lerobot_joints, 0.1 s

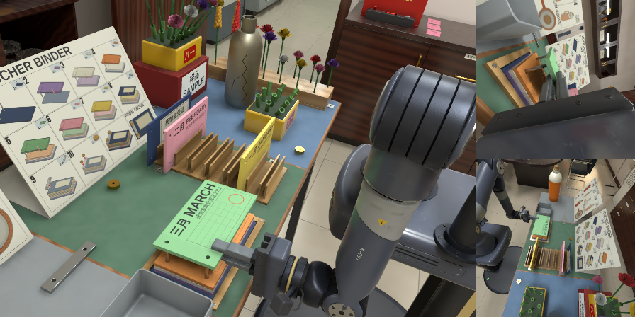R joints -83 75 103 -99 87 -92, 324 330 79, 100 2 -5, 5 0 100, 7. Torso joints 509. Base. Camera 158 784 621, 26 -77 -58, -91 -40 11
{"j1.pos": -82.7, "j2.pos": 75.0, "j3.pos": 102.9, "j4.pos": -98.5, "j5.pos": 87.0, "j6.pos": -92.1, "grip.pos": 7, "t1.pos": 509.3, "forward.pos": 0.0, "left.pos": 0.0, "turn_left.pos": 0.0}

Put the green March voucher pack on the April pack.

{"j1.pos": -82.8, "j2.pos": 75.4, "j3.pos": 102.3, "j4.pos": -98.5, "j5.pos": 87.1, "j6.pos": -92.4, "grip.pos": 0, "t1.pos": 509.3, "forward.pos": 0.0, "left.pos": 0.0, "turn_left.pos": 0.0}
